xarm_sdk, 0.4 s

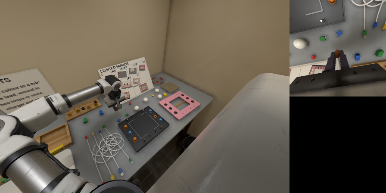R 710 -184 85, 20 1 -98, -4 100 0, 15. Base. Head -38 40. Camera 237 -52 574, 60 -47 -65, -62 -79 0
arm.set_servo_cartesian([710.1, -183.9, 84.5, 179.7, 11.4, -177.5])
arm.set_gripper_position(114)
base.move(0.0, 0.0, 0.0)
head.move(-38.1, 40.4)

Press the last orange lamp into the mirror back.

arm.set_servo_cartesian([629.1, -271.1, 84.2, 180.1, 11.1, -177.9])
arm.set_gripper_position(68)
